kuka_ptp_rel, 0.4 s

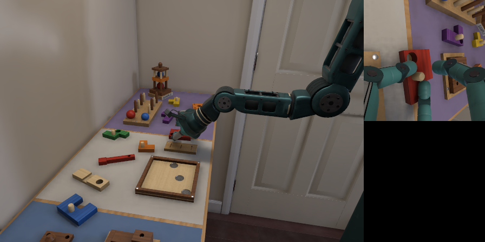R joints -45 2 88 3 -46 94, 463 258 36, 78 -9 -62, 21 -89 39, 25, tips 0 -21 152, 18 11 152, -18 10 152. Torso joints 811. Base. Camera -198 695 477, 74 -49 -45, -54 -84 4

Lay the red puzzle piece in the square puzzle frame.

PTP_REL {A1 0.02, A2 0.12, A3 -0.24, A4 0.02, A5 0.12, A6 -0.03}
GRIP(17.2)
SET_thumb({thumb_x 0.0, thumb_y 3.9, thumb_z -0.2})
SET_index({index_x -4.4, index_y -1.6, index_z 0.0})
SET_middle({middle_x 5.1, middle_y -2.2, middle_z 0.0})
